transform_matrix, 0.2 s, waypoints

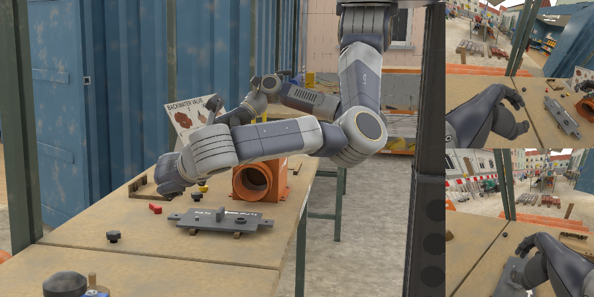R 445 32 217, -2 62 -79, 100 3 0, 32, tips 15 23 124, 24 70 125, 7 70 125, -10 40 66, -21 39 60. L 401 472 250, -7 -82 -57, -100 9 1, 28, tips 15 -25 125, 24 -68 126, 7 -68 125, -10 -40 66, -22 -39 60. Base. Camera 90 1473 544, 23 -95 -21, -97 -24 0
right matrix: -0.023 1.000 -0.019 0.445 0.787 0.030 0.617 0.032 0.617 -0.001 -0.787 0.217; gripper: 0.032; thumb: 0.015 0.023 0.124; index: 0.024 0.070 0.125; middle: 0.007 0.070 0.125; ring: -0.010 0.040 0.066; little: -0.021 0.039 0.060
left matrix: -0.045 -0.996 -0.074 0.401 -0.573 0.087 -0.815 0.472 0.818 0.005 -0.575 0.250; gripper: 0.028; thumb: 0.015 -0.025 0.125; index: 0.024 -0.068 0.126; middle: 0.007 -0.068 0.125; ring: -0.010 -0.040 0.066; little: -0.022 -0.039 0.060
base: 0.000 0.000 0.000

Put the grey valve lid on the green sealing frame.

right matrix: -0.023 1.000 -0.019 0.445 0.787 0.030 0.617 0.031 0.617 -0.001 -0.787 0.214; thumb: 0.015 0.024 0.124; index: 0.023 0.070 0.125
left matrix: -0.045 -0.996 -0.074 0.401 -0.573 0.087 -0.815 0.472 0.818 0.006 -0.575 0.250; thumb: 0.015 -0.024 0.125; index: 0.024 -0.069 0.126; little: -0.021 -0.039 0.059
